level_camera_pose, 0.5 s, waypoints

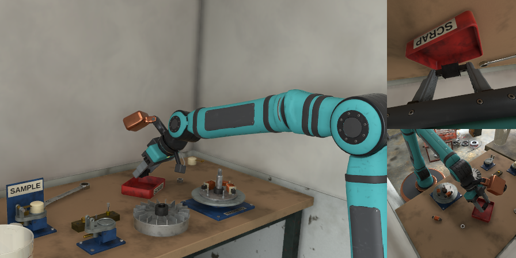R -127 495 1501, -55 74 38, -56 0 -83, 57. Camera 559, 1 23 97, 100 -5 0
R468624625445574538444500417057

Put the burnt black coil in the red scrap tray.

R468627625445574538444500417047
